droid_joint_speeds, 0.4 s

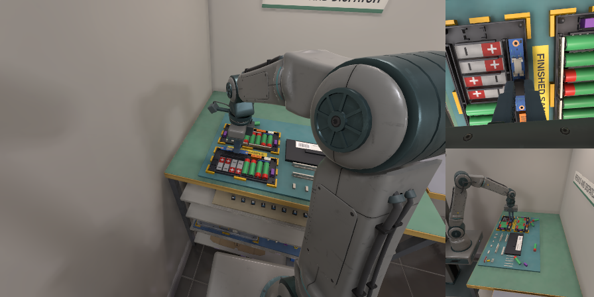R joints -20 13 7 107 -2 60 -58, 459 197 53, 0 0 -100, 100 -8 0, 11. Torso joints 302. Base. Camera 3 165 515, 69 13 -72, 18 -98 0

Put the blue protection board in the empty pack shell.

[0.01, 0.03, 0.00, 0.02, 0.00, -0.03, -0.02, 0.93, 0.000, 0.000, 0.000, 0.000]
